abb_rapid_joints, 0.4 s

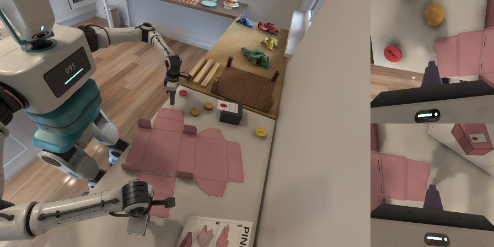R joints 81 49 -85 78 85 -87 22, 537 -333 40, 0 0 -100, 13 -99 0, 0. L joints 80 55 -86 103 84 -87 56, 456 271 41, 0 0 -100, 13 -99 0, 0. Torso joints 362. Base. Camera 652 -439 740, -9 63 -77, 97 24 8
T_ROB_R: MoveAbsJ [81.5,49.0,-85.4,78.4,84.8,-87.0,21.5], vmax, fine, tool0;
T_ROB_R: g_MoveTo 0.0;
T_ROB_L: MoveAbsJ [80.1,54.7,-85.8,103.3,83.6,-87.4,56.1], vmax, fine, tool0;
T_ROB_L: g_MoveTo 0.0;
Set_torso [362.1];
Set_base [0.0,0.0,0.0];

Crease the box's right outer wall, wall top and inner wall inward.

T_ROB_R: MoveAbsJ [78.5,47.9,-85.9,77.4,83.3,-84.0,21.8], vmax, fine, tool0;
T_ROB_R: g_MoveTo 0.4;
T_ROB_L: MoveAbsJ [77.1,53.4,-86.9,101.9,81.0,-84.5,56.2], vmax, fine, tool0;
